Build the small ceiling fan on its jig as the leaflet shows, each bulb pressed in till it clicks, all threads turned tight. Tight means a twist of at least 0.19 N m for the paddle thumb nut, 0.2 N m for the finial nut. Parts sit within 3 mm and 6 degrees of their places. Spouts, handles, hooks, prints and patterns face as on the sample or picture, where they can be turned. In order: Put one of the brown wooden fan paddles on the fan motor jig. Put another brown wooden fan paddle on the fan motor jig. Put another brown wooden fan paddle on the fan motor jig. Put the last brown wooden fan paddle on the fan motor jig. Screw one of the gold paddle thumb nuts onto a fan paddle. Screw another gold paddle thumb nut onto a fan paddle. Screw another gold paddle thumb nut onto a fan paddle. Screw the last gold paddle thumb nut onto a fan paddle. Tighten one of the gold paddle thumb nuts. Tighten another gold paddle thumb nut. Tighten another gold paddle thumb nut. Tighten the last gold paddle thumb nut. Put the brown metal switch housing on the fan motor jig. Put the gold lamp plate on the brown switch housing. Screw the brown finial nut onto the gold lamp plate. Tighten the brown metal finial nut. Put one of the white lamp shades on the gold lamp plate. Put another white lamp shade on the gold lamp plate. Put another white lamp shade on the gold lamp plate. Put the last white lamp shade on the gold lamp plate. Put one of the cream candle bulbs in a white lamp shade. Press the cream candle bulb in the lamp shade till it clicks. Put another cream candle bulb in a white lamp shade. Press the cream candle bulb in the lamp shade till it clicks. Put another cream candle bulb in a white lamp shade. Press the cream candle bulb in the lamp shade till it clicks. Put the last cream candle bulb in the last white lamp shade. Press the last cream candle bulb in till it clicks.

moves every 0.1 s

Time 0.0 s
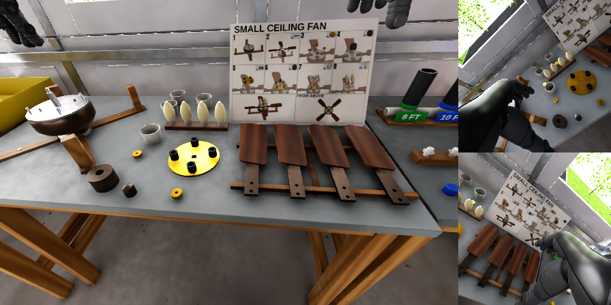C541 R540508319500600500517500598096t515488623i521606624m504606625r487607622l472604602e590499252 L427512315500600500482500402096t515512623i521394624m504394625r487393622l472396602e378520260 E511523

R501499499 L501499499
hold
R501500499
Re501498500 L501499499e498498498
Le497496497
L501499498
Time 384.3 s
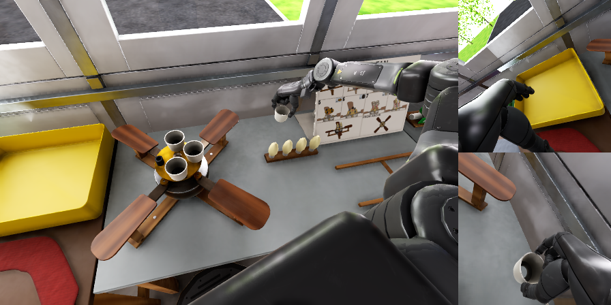C552 R551628401500600501421500561032t515514624i516579625m506543568r490540560l479540554e601551322 L369579289500600500547500412096t515512623i521394624m504394625r487393622l472396602e369542190 E472552

R458456473499472500500m500500497r500501497l500501498e498487500
R452465469499464500500e490490507
R448475466500460500500e484494513
R446478466500460500500t501515498i501486498m500501498r500501499l500501498e478494517
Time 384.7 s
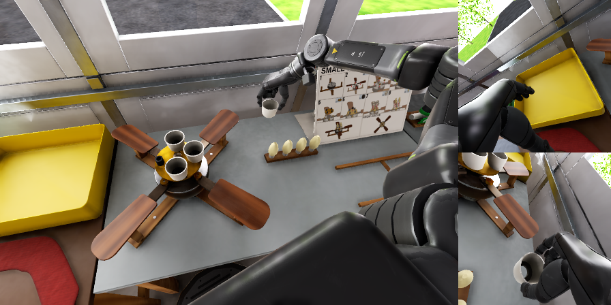C552 R533614389500600500403500522032t515514624i515579625m506543565r490541557l478541552e598547324 L369579289500600500547500412096t515512623i521394624m504394625r487393622l472396602e369542190 E472552

R445480464500460500500e472492520
R446482464499461500500
R446481464499461501500m500501499r499501499
R446482464499460500500
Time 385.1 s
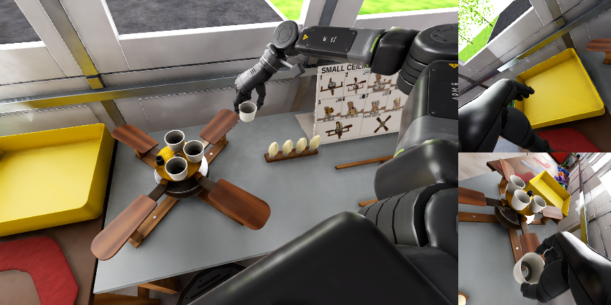C552 R512607375500600501405500469033t515514624i515579625m506544563r490542556l478542551e587544332 L369579289500600500547500412096t515512623i521394624m504394625r487393622l472396602e369542190 E472552

R446481465499460500500
R446481465500460500500
R446482464500461500500
R446482464500461500500
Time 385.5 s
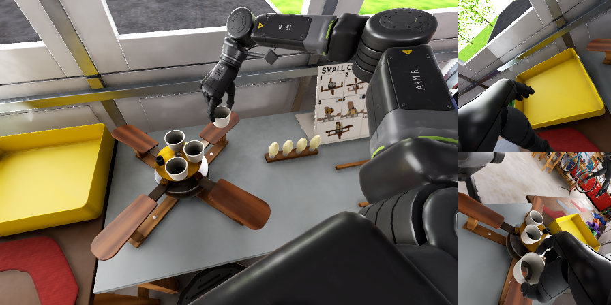C552 R491600362500600501435501424033t515514624i515579625m506545563r490542556l478542551e567541340 L369579289500600500547500412096t515512623i521394624m504394625r487393622l472396602e369542190 E472552

R447481464499461500500
R447481464499461500500
R447483464500461500500e426492496
R447486464500463500500e424492489
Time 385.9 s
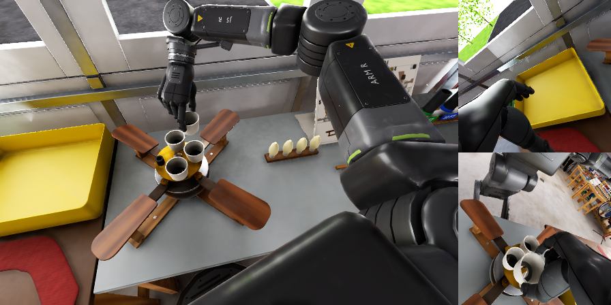C552 R470593348500600500483500401033t515514624i515579625m506545563r490542556l478542551e539539342 L369579289500600500547500412096t515512623i521394624m504394625r487393622l472396602e369542190 E472552

R448494464500469500500
R451505466500476500500
R467522477500487500500
R483533488
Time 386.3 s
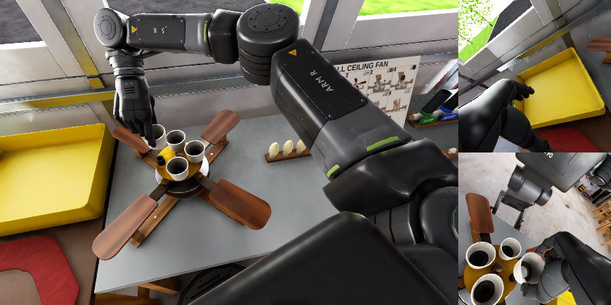C552 R451595335501600500518500402033t515514624i515579625m506545563r490542556l478542551e515541336 L370580289500600500547500412096t515512623i521394624m504394625r487393622l472396602e370542190 E472552

R496534496500499501500
R501527499
R502514500
R501505499
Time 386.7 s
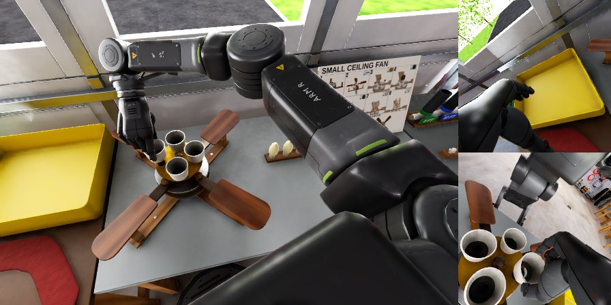C552 R450606334500600500519500402033t515514624i515579625m506545563r490542556l478542551e513547335 L370579289500600500547500412096t515512623i521394624m504394625r487393622l472396602e369541190 E472552

hold
hold
hold
hold
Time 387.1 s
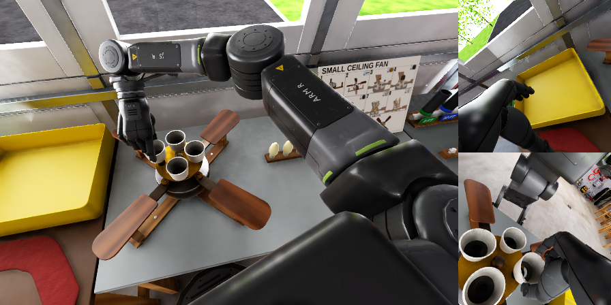C552 R449606334500600500519500402033t515514624i515579625m506545563r490542556l478542551e513547335 L370579289500600500547500412096t515512623i521394624m504394625r487393622l472396602e370542190 E472552

hold
R503499500
R503499500
hold
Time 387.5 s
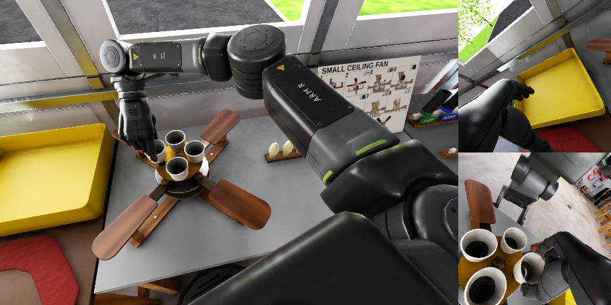C552 R450606334500600500519500402033t515514624i515579625m506545563r490542556l478542551e513547335 L370579289500600500547500412096t515512623i521394624m504394625r487393622l472396602e370542190 E472552

R502498500
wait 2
R501500500
R501501500501500501500
R501502500
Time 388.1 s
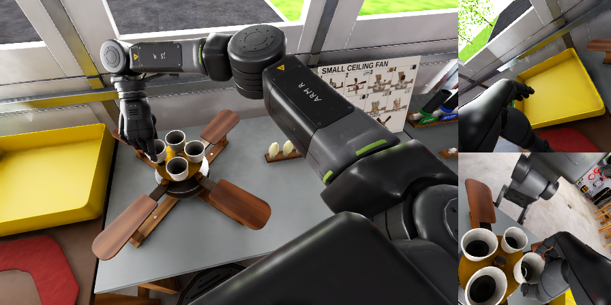C552 R450607335499600501519501402033t515514624i515579625m506545563r490542556l478542551e513547335 L370579289500600500547500412096t515512623i521394624m504394625r487393622l472396602e370542190 E472552

R501502500
R501502500
R501502499
R502502499
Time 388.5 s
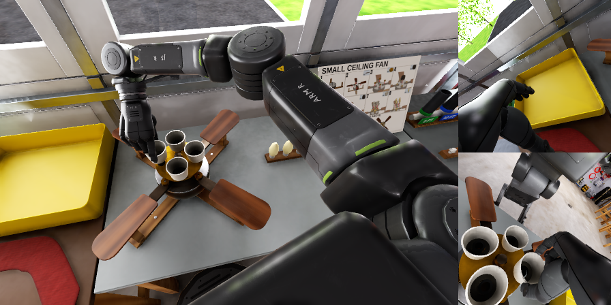C552 R450608335499600501519501402033t515514624i515579625m506545563r490542556l478542551e513547335 L370579289500600500547500412096t515512623i521394624m504394625r487393622l472396602e370542190 E472552

R502503499
R502504500
R501505500
R501505500t502514498r500501500
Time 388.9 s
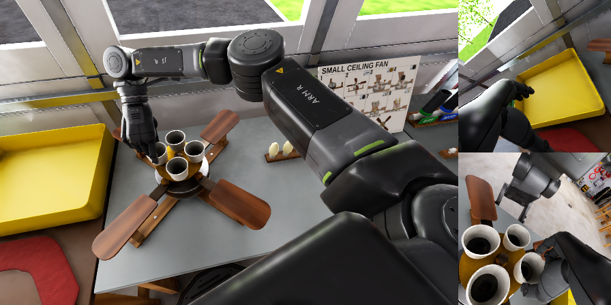C552 R450610335499600501519501402033t515514624i515579625m506545563r490542556l478542551e513548335 L369579289500600500547500412096t515512623i521394624m504394625r487393622l472396602e370542190 E472552

R501505499
R502505499
R502505499
R502504500i501487498
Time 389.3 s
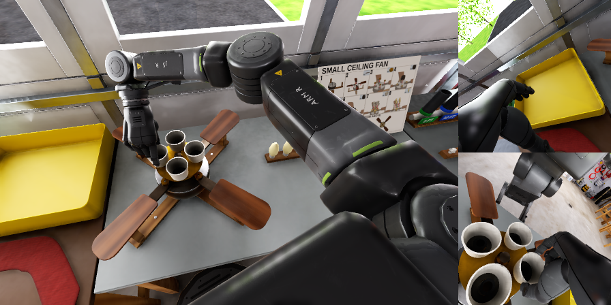C552 R450612335499600501519501402033t516514624i515579625m506545563r490543556l478542551e513550335 L370579289500600500547500412096t515512623i521394624m504394625r487393622l472396602e370542190 E472552

R501503500
R501502500
Rt500514498
R502500499
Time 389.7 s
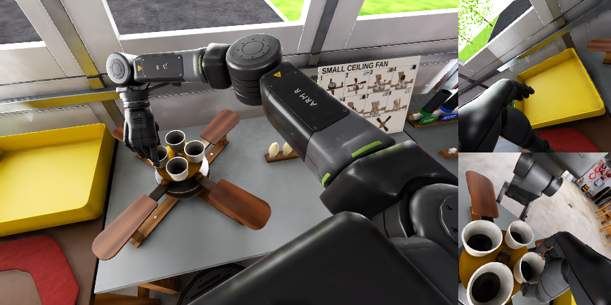C552 R450613335499600501519501402033t516514624i515579625m506545563r490543556l478542551e513550335 L370579289500600500547500412096t515512623i521394624m504394625r487393622l472396602e370542190 E472552

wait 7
Rt500508499i500492499
Rt500501500i500499500
Rt500499500i500501500
R501499499t500499500i500501500
Rt500498500i500502500
Rt500498500i500502500
Rt500495500i500505500m500499503r500499502l500499502
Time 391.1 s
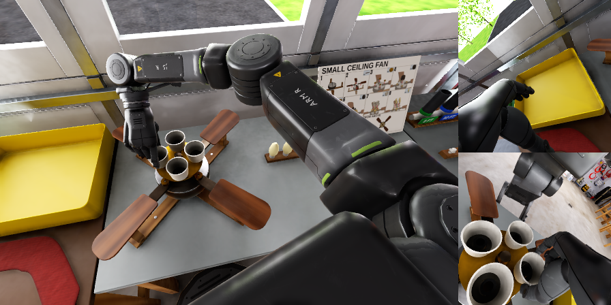C552 R450613335499600501519501402037t515511624i515582625m506545563r490543556l478542551e513550335 L370579289500600500547500412096t515512623i521394624m504394625r487393622l472396602e370542190 E472552

Rt500496500i500504500m500499506r500497504l500499503
Rr500498506l501498506
Rm500500506r500500504l500499504
Rm500500506r500500503
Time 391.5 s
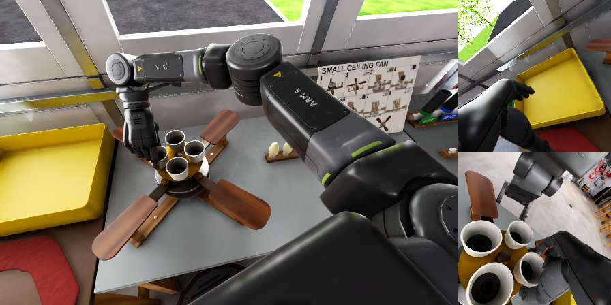C552 R450613335499600501519501402043t515508624i515586625m506544569r490541562l478540556e513550335 L370579289500600500547500412096t515512623i521394624m504394625r487393622l472396602e370542190 E472552

Rr500500502l500500502
Rr500500502
Rr500500502
R501498500r500500502l501500501
hold
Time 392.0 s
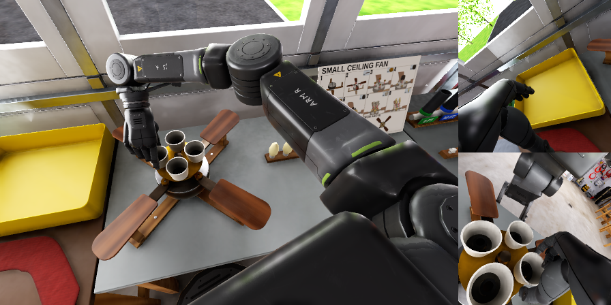C552 R450613335499600501519501402043t515507624i515586625m506544574r490541565l478540558e513550335 L370579289500600500547500412096t515512623i521394624m504394625r487393622l472396602e370542190 E472552

R503493500l501500501
R505480500l500499501
R515471504500502500500r500499501
R536473511500506498500
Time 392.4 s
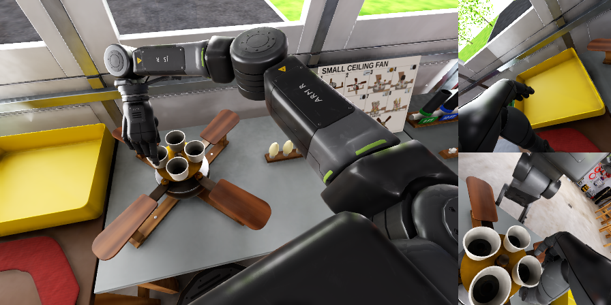C552 R452607335499600501518501402043t515507624i515586625m506544574r490541566l478539559e516547336 L370579289500600500547500412096t515512623i521394624m504394625r487393622l472396602e370542190 E472552

R556483518500510497500
R566493522500514495500
R568501522500517495500e562492510
R567505522500518494500e560496505
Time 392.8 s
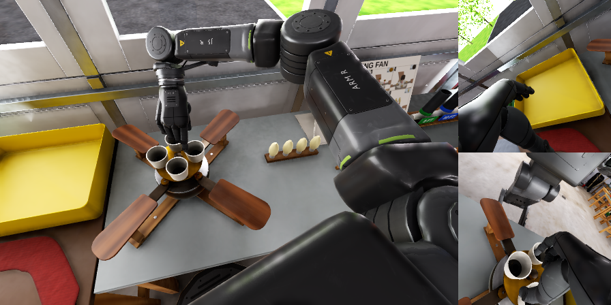C552 R474604343505600501501501400043t515507624i515586625m506544574r490540566l478539559e538543342 L370579289500600500547500412096t515512623i521394624m504394625r487393622l472396602e369542190 E472552

R567506522499518494500e558498501
R566505521499517494500
R566506522498517494500
R567506522498517494500
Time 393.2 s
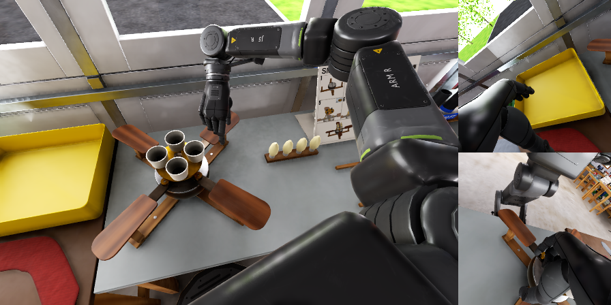C552 R500606352512599498477501403043t515507624i515586625m506544574r490540566l478539559e561542341 L369579289500600500547500412096t515512623i521394624m504394625r487393622l472396602e369542190 E472552

R567507522498517494500
R566509522498518494500
R564514522498517495500
R561522521497515495500
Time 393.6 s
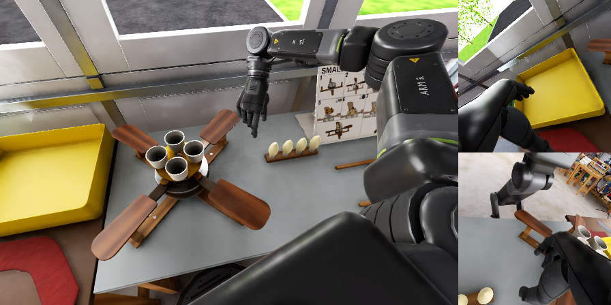C552 R526610360518598491454500411043t515507624i515586625m506544574r490540566l478539559e577545337 L369579289500600500547500412096t515512623i521394624m504394625r487393622l472396602e369542190 E472552

R550530517498511496500
R533538510
R516540505e496514502
R504534501
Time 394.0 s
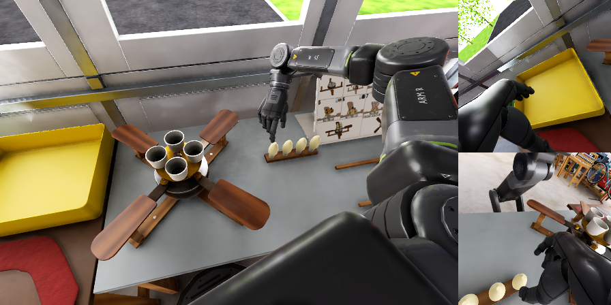C552 R541624365520597486446500416043t515507624i515586625m506544574r490540566l478539559e580551336 L369579289500600500547500412096t515512623i521394624m504394625r487393622l472396602e369542190 E472552

R500523500
R499511499
hold
R500499499
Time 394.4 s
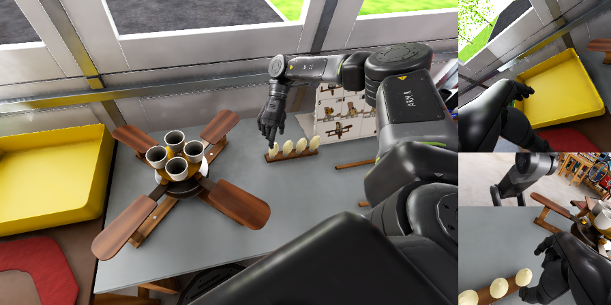C552 R541630365521597487446500416043t515507624i515586625m506544574r490540566l478539559e579554336 L369579289500600500547500412096t515512623i521394624m504394625r487393622l472396602e369542190 E472552

hold
hold
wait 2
R499498500
hold
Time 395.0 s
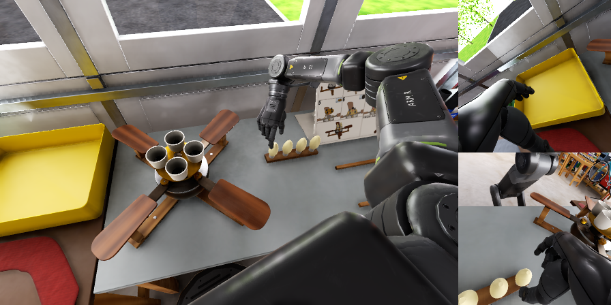C552 R540630365521597487446500416043t515507624i515586625m506544574r490540566l478539559e579554336 L369579289500600500547500412096t515512623i521394624m504394625r487393622l472396602e369542190 E472552

hold
hold
R500509499t500505500i501495500
R501518499
R501524499499500501500t500505500i500494500
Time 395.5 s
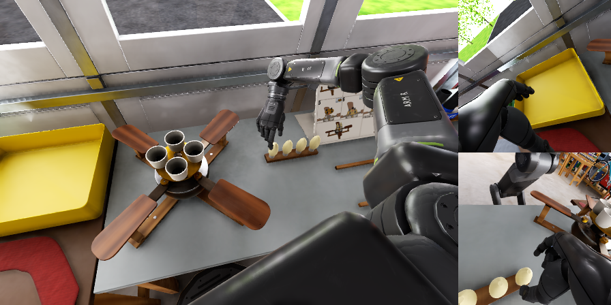C552 R540634365521597487446500416038t515511624i515582625m506544574r490540566l478539559e577556337 L369579289500600500547500412096t515512623i521394624m504394625r487393622l472396602e369542190 E472552

R501522500t500504500i500496500
R500518500t500504500
R500513499t500501500i500498500
R500507499t500505500i500493500m500500499r500501498l501500499
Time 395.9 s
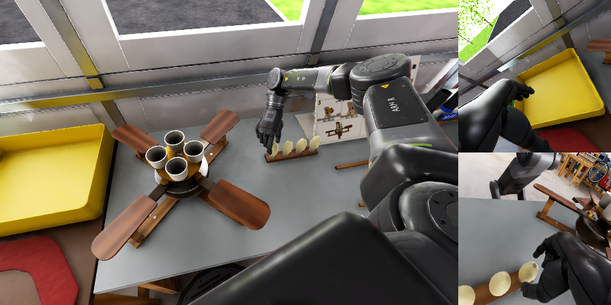C552 R540641365520597486446499416032t515515624i515578625m506544574r490540566l478539559e575560337 L369579289500600500547500412096t515512623i521394624m504394625r487393622l472396602e369542190 E472552

Rt500501500i500499500m500500501r500501500l501500500
Rt500507500i500494500m500500499r500500499l501500499
R501499499t500499500i500503500m500500501r500500501l500500501
hold
hold
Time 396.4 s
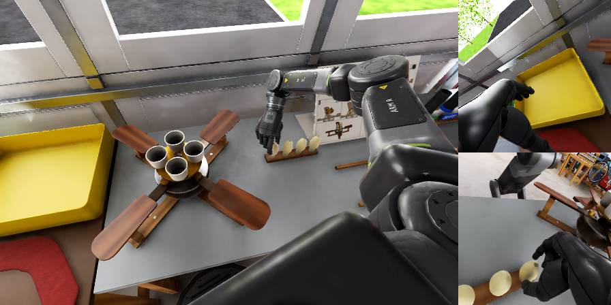C552 R540642365520597486446499416028t515517624i515576625m506544574r490540566l479539559e575560337 L369579289500600500547500412096t515512623i521394624m504394625r487393622l472396602e369542190 E472552

Rt500503500i500497500
Rt500509500i500490500
Rt500512500i500488500
Rt500506499i500495499m500500499r500500499l500500499
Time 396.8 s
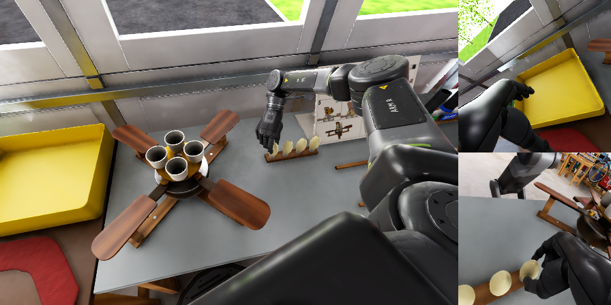C552 R540642365520597486446499416017t515524624i515568626m506544574r490540566l479539560e575560337 L369579289500600500547500412096t515512623i521394624m504394625r487393622l472396602e369542190 E472552

Rt500498500i500499500m500499500r500499500l501500500
Rt500506498i501492498m500500499r500500499l500500499
Rt501516497i502483496m500500497r500500497l501500498
Rt502523494i503478493m500500497
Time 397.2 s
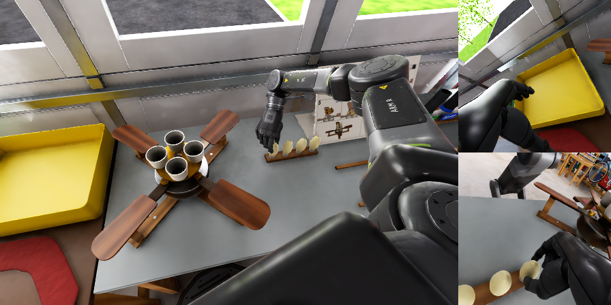C552 R540642365520597486446499416015t515525624i515566625m506544572r490540564l479539558e575560337 L369579289500600500547500412096t515512623i521394624m504394625r487393622l472396602e369542190 E472552

R500497499m500500497r500500497l501501497
R500486499t502522493i503479493m500500497r500500497
R497473498m500500497l500500498
R485459494m500500497r500500497l500500498
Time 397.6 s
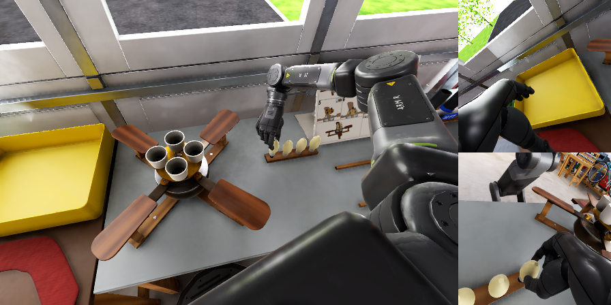C552 R540636365520597486446499416014t515526624i515566625m507544568r490540561l479540555e576558337 L369579289500600500547500412096t515512623i521394624m504394625r487393622l472396602e369542190 E472552

R471452488m500500497l500500498
R459450483e497474502
R453454481i504478493m500500497r500501497l500501498
R448457479
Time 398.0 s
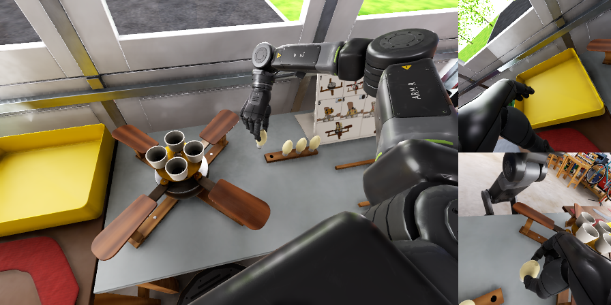C552 R523617359520597487446499416014t515526624i516566625m507544565r490541558l479540553e576549338 L369579289500600500547500412096t515512623i521394624m504394625r487393622l472396602e369542190 E472552

R448459479500501500500
R447459479t502521494i502478492m500501498r500501499l500501499
R447460479
R446460478500500500500
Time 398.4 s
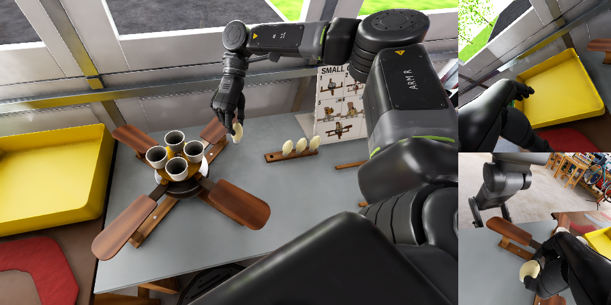C552 R502602351520597487445500416015t515526624i515566625m507545563r490542557l478541551e568542340 L369579289500600500547500412096t515512623i521394624m504394625r487393622l472396602e369542190 E472552

R448461478r499501499
R448463478
R448467479e461481501
R455482481
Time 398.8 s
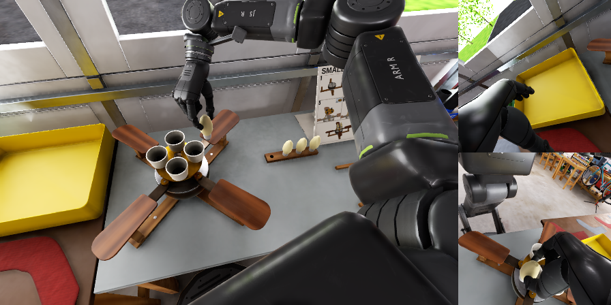C552 R482588342520597487446500416015t515526624i515566625m507545563r490542556l478542551e554535341 L369579289500600500547500412096t515512623i521394624m504394625r487393622l472396602e369542190 E472552

R464497485
R480512491
R493517497
R502514500
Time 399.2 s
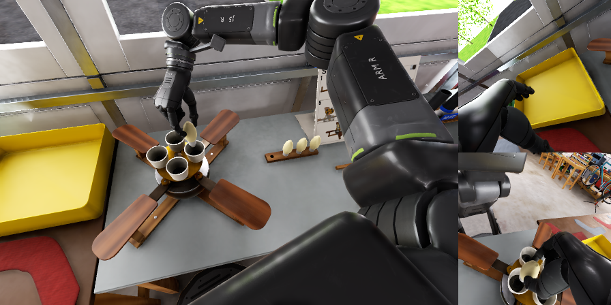C552 R474592339521597487446500416015t515526624i515566625m507545563r490542556l478542551e546536342 L369579289500600500547500412096t515512623i521394624m504394625r487393622l472396602e370542190 E472552

hold
hold
hold
hold
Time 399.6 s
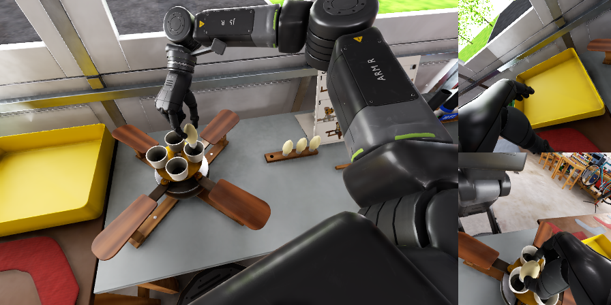C552 R474593339520597487446500416015t515526624i515566625m507545563r490542556l478542551e546536342 L369579289500600500547500412096t515512623i521394624m504394625r487393622l472396602e369542190 E472552

hold
hold
R503500500
hold
hold
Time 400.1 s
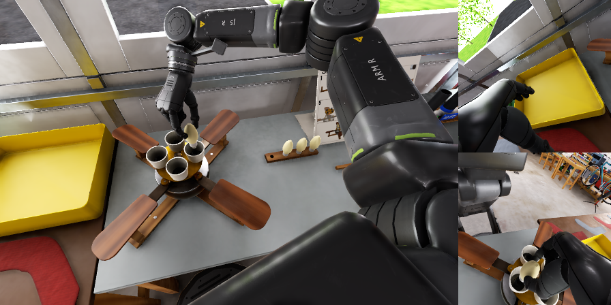C552 R474593340520597487446500416015t515526624i515566625m507545563r490542556l478542551e546536342 L369579289500600500547500412096t515512623i521394624m504394625r487393622l472396602e369542190 E472552

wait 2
R501501500
R501503500
R502504500
R502504499
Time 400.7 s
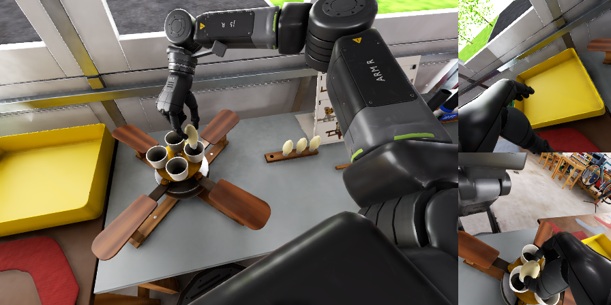C552 R474595340520597487446500416015t515526624i515566625m507545563r490542556l478542551e546537342 L369579289500600500547500412096t515512623i521394624m504394625r487393622l472396602e369542190 E472552

R502505499500500501500
R502505499
R502504500
R501504500
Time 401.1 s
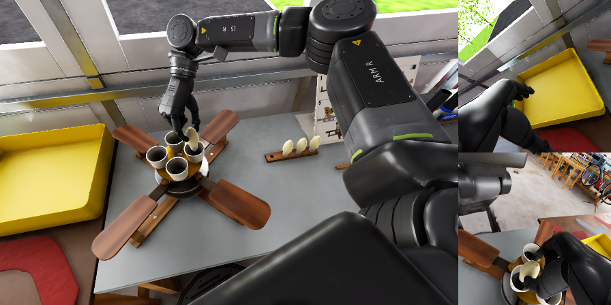C552 R475597340519597487446499416015t515526624i515566625m507545563r490542556l478542551e546538342 L369579289500600500547500412096t515512623i521394624m504394625r487393622l472396602e369542190 E472552

R501505500499500501500
R501505500
R502504500
R502504499
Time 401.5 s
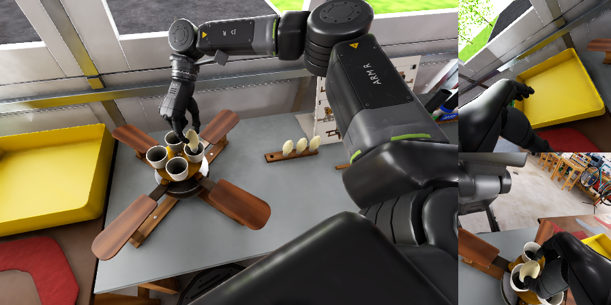C552 R475599340519597486446498416015t515526624i515566625m507545563r490542556l478542551e546540342 L369579289500600500547500412096t515512623i521394624m504394625r487393622l472396602e369542190 E472552

R502503499
R501502499
R501502500
R501502500
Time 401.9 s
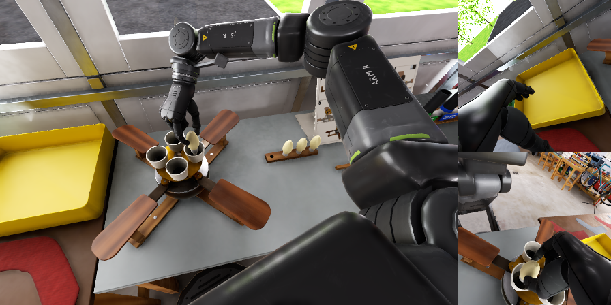C552 R474600340519597486446498416015t515526624i515566625m507545563r490542556l478542551e546540342 L369579289500600500547500412096t515512623i521394624m504394625r487393622l472396602e369542190 E472552

R502503500
R502503499
R502504499
R501504499
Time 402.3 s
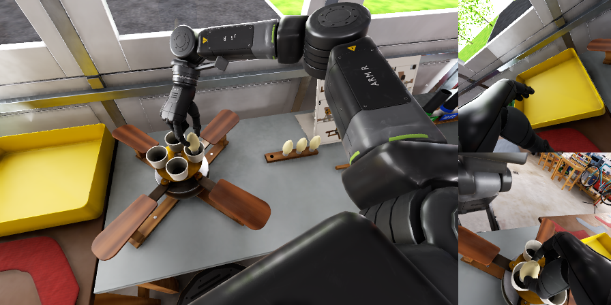C552 R475602340519597486446498416015t515526624i515566625m507545563r490542556l478542551e546541342 L369579289500600500547500412096t515512623i521394624m504394625r487393622l472396602e369542190 E472552

R501504500
R501502500
hold
R502501499
Rt503522493r500501499
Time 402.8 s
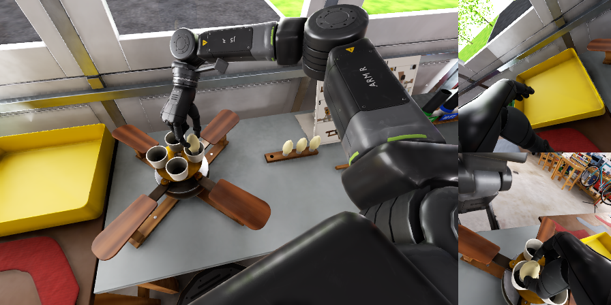C552 R475603340519597486446498416015t515526624i515566625m507545563r490542556l478542551e546542342 L369579289500600500547500412096t515512623i521394624m504394625r487393622l472396602e369542190 E472552

hold
R501499499
hold
hold
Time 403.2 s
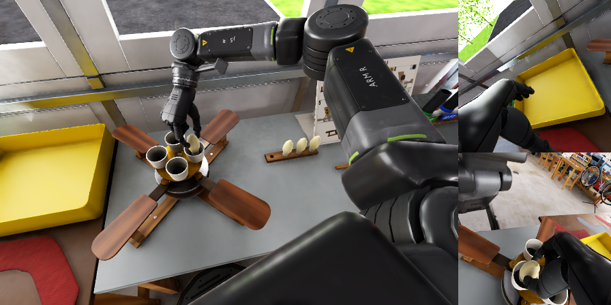C552 R474603340519597486446498416015t515526624i515566625m507545563r490543556l478542551e546542342 L369579289500600500547500412096t515512623i521394624m504394625r487393622l472396602e369542190 E472552

hold
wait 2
Rt501513497i502488497
Rt500501500i500499500
R502499500t500499500i500501500
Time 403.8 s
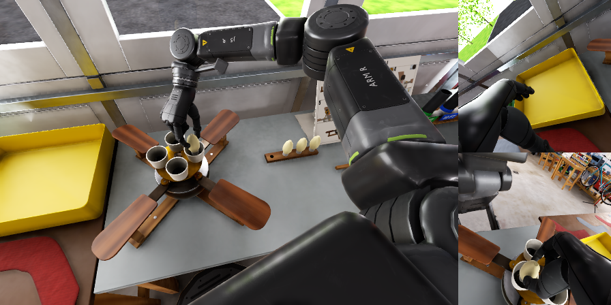C552 R474603340519597486446498416017t515524624i515567625m507545563r490543556l478542551e546542342 L369579289500600500547500412096t515512623i521394624m504394625r487393622l472396602e369542190 E472552

Rt500499500i500501500
Rt500499500i500502500
Rt500498500i500502500
Rt500494500i500507500m500499504r500499502l500499502
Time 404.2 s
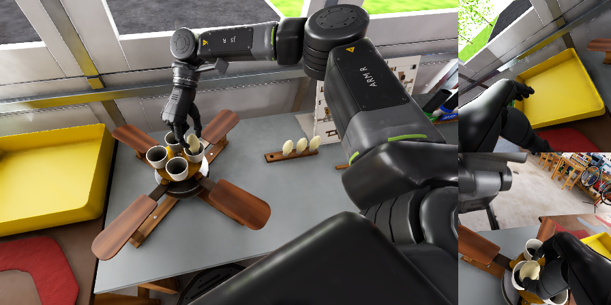C552 R475603340519597486446498416020t515522624i515569625m507545563r490543556l478542551e546542342 L369579289500600500547500412096t515512623i521394624m504394625r487393622l472396602e369542190 E472552

Rm500498507r500498506l500499503
Rt500497500m500499509r500499505
Rr500499503l501499505
R501498499m500501504r500498504
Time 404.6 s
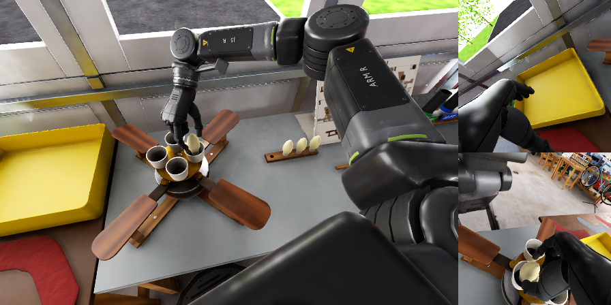C552 R475603340519597486446498416026t515518624i515575625m507543572r490541561l478540556e546542342 L369579289500600500547500412096t515512623i521394624m504394625r487393622l472396602e369542190 E472552

R501495499m500500503l501499504
R503494499
R508494498r500500502
R513496496l500500501
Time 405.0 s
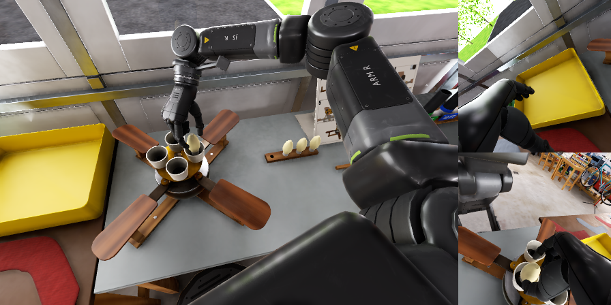C552 R476601339519597486446498416026t515518624i515575625m507543574r490539565l479539559e547541342 L369579289500600500547500412096t515512623i521394624m504394625r487393622l472396602e370542190 E472552

R517498495r500501501
R516501495r500501501
R512504496
R507506497
